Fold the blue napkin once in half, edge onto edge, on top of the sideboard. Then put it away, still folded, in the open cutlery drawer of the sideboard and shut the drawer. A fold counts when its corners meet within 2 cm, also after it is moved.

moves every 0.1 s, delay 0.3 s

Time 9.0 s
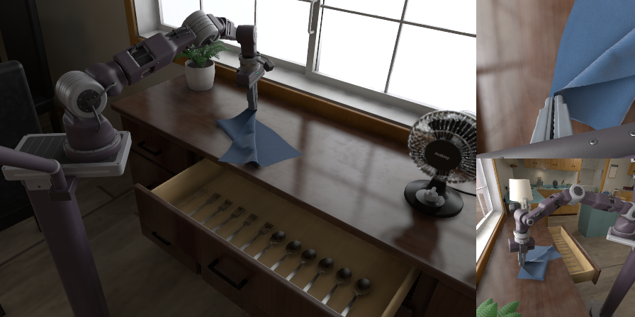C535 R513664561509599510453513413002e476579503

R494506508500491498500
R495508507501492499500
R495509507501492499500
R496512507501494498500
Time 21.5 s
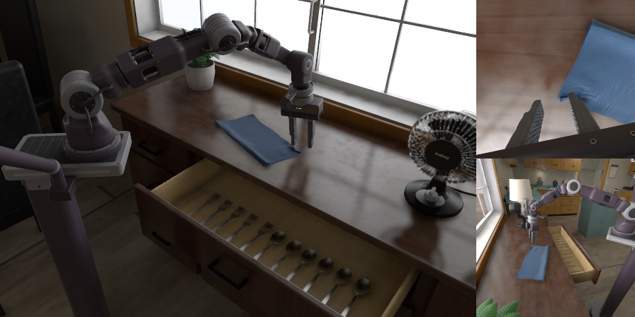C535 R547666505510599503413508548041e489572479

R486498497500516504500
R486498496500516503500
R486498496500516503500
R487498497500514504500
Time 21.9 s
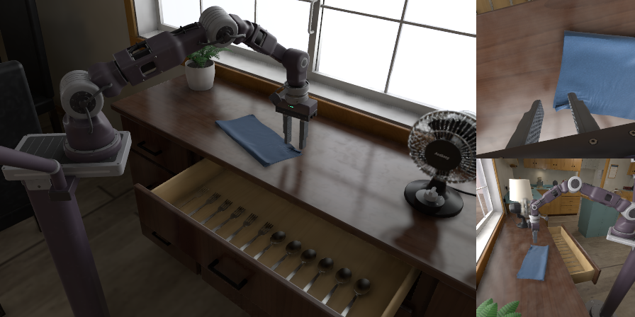C535 R542665504506600501425504566041e488569479

R490498498500512503500
R493499499500508502500
hold
hold
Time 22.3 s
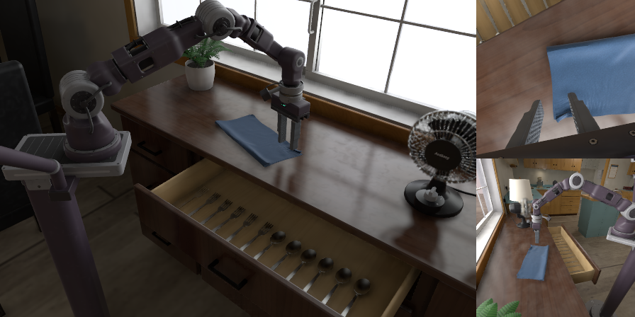C535 R537664503502600500441501581041e486566480

hold
R499511501
R498521503
R498524503
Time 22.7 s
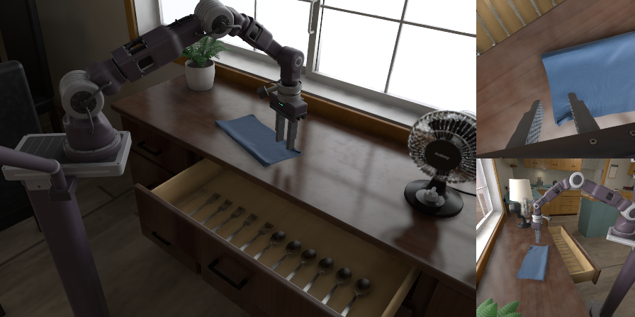C535 R535664503500600500447500585041e486565480

R500520501
R500518500
R500515500
R500509500
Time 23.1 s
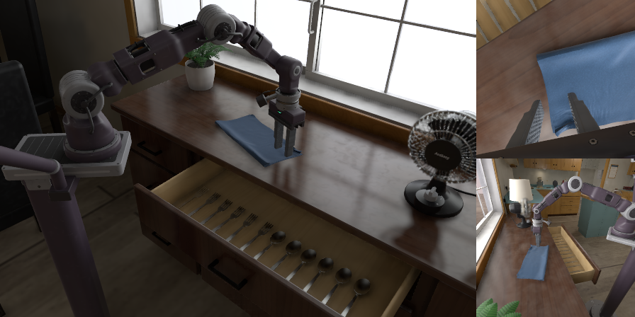C535 R534672503500600500447500585041e487569482

hold
hold
R500503500500500500460
hold
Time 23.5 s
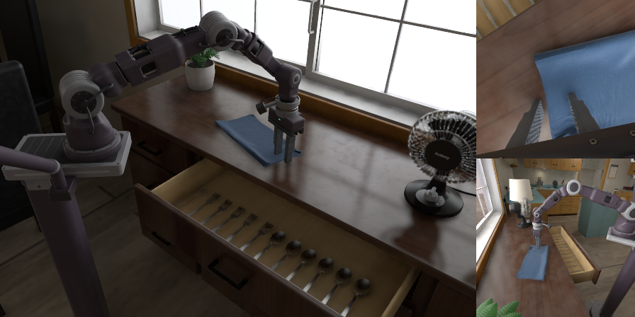C535 R534676504500600501447500585041e488573482

hold
hold
hold
hold
hold
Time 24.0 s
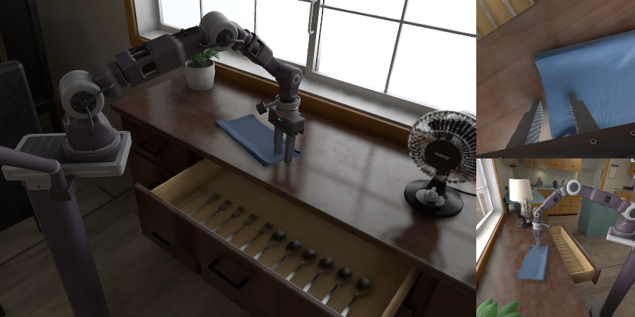C535 R534676504500600501447499585041e488573482

hold
hold
R499502500
hold
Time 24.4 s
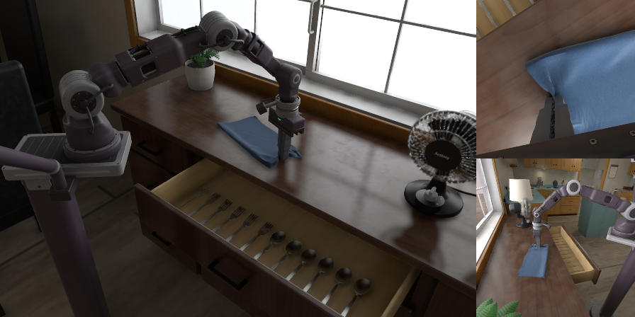C535 R535676504500600501447500585003e488573482

hold
R496489505
R493475509
R492466512
R492464514
R491462515
R490458516
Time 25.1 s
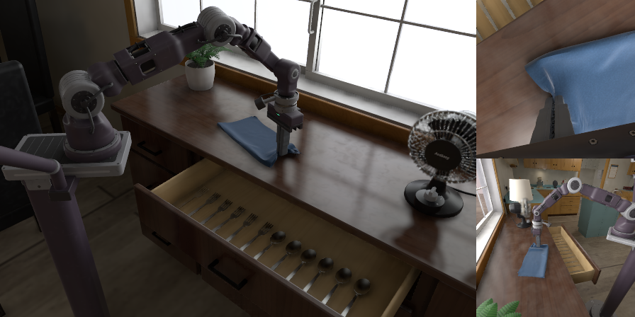C535 R533669506500600501447500585003e485566483

R488455518
R487452520
R486450522
R487449521
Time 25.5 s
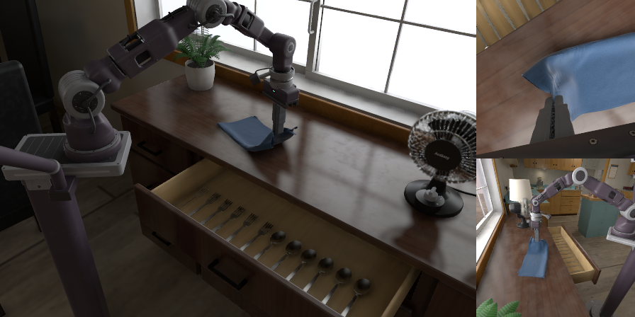C535 R529655512500600501447500585003e481559484

R487449521500499500500
R488449519
R491447515501497498500
R493446511503496496500
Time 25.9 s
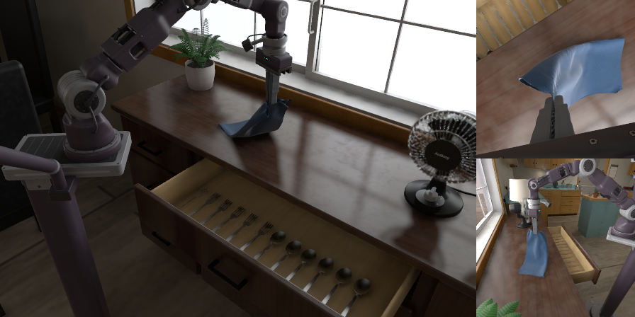C535 R524634520500600501447500585003e474550486

R493445505503494496500
R491449496503493496500
R487465477501493499500
R483483459499493501500
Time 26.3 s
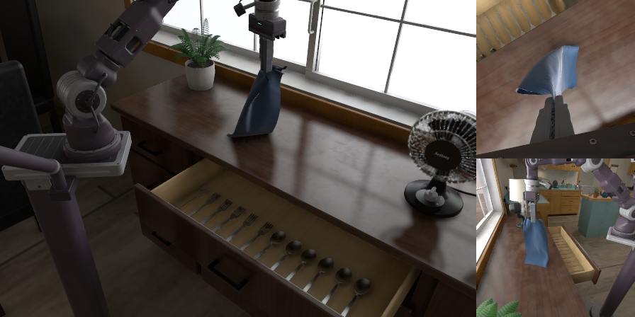C535 R519609527505600503443500582003e466542486

R481495447497493503500e483470461
R480500444496493504500
R480502444496494504500
R481505445497494503500
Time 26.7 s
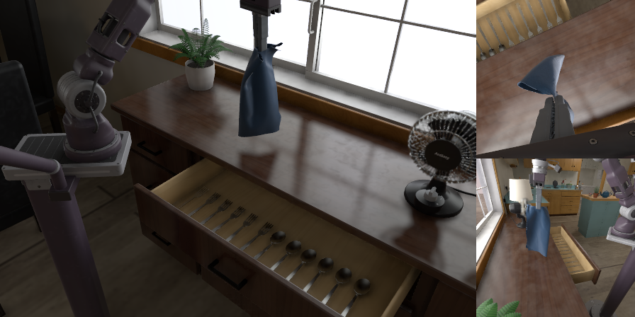C535 R515597518506600505436500577003e460532478

R481511446497495503500
R482517449498495502500
R483522450499496501500
R483526452499497501500
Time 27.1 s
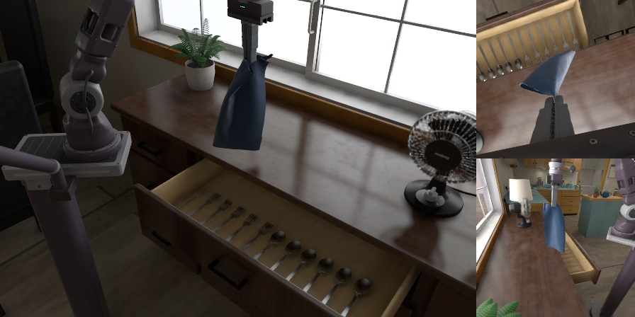C535 R506597496502600502429500571003e451522463

R486533462499498501500
R491541474499498500500
R496547487
R498548495
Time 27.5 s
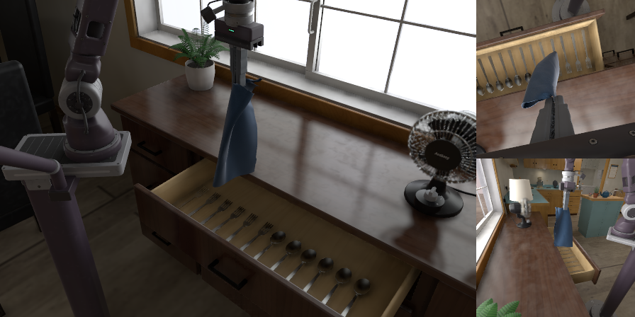C535 R499606475500600501425499566003e444517455

R499542500
R500534500
R500519500
R500506500
